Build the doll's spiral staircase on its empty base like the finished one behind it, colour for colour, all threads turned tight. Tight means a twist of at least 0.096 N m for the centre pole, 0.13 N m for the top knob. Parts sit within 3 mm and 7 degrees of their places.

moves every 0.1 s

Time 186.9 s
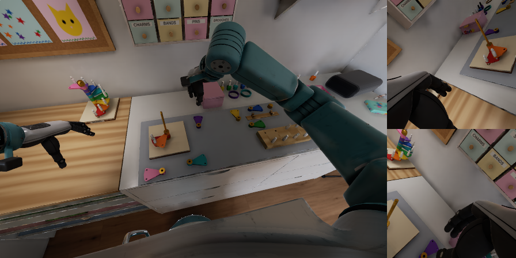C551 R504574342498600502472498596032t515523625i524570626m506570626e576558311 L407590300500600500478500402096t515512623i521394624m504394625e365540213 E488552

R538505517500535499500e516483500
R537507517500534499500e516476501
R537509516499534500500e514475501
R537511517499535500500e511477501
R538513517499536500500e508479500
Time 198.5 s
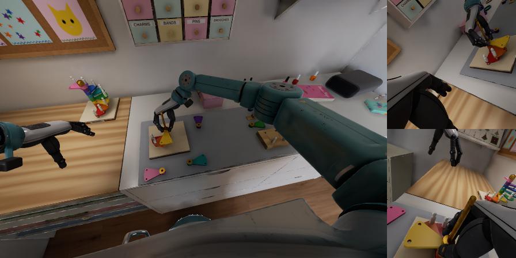C551 R469610335497593464400499506015t515531624i524559626m506563625e553556314 L407590300500600500478500402096t515512623i521394624m504394625e365540213 E488552

hold
hold
hold
Rt500506499i500498500m499496499
R500500501t500501500i500499500m500499500
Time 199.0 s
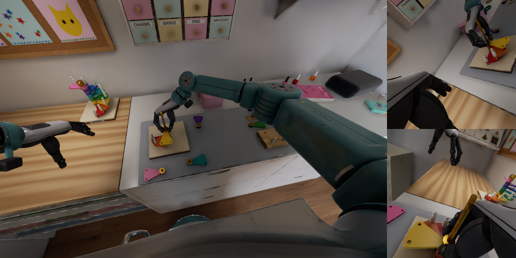C551 R469611335497593465400499506015t516531625i524559626m506563625e553556314 L407590300500600500478500402096t515512623i521394624m504394625e365540213 E488552

R500499501t500499500i500501500m500501500
R500497501t500499500i500502500m500502500
R501492503t500498500i500502500m500502500
R501485505t500498500i500503500m500503500
R500475506t500494499i500509499m500506499
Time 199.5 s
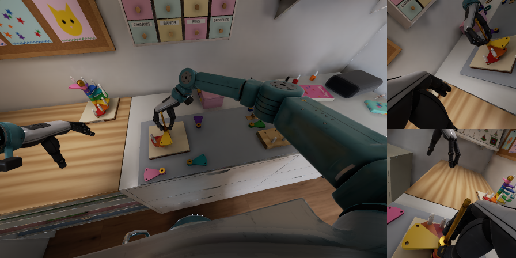C551 R469607337497594465400499506021t516528625i524562626m506566626e553555314 L407590300500600500478500402096t515512623i521394624m504394625e365540213 E488552

R500465505t499494500m500506500
R500455503i499507500m500504500
R502449501e505472505
R509451500500502500500t500499500e514472504
R518457501501504499500e523476502
